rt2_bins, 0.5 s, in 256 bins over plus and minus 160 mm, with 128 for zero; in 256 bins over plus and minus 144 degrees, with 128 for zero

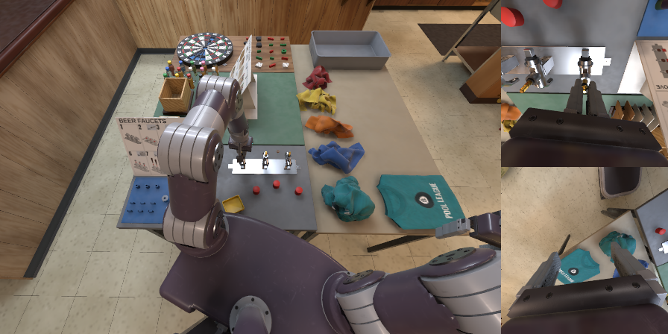R 323 -433 360, 0 0 -100, 0 100 0, 94. L 461 283 137, 15 5 -99, -24 97 1, 13. Base. Head 25 60. Camera 3 27 918, 45 21 -87, 42 -91 0

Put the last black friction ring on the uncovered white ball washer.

0 128 128 128 128 128 128 0 130 128 120 126 134 128 231 128 128 128 128 128
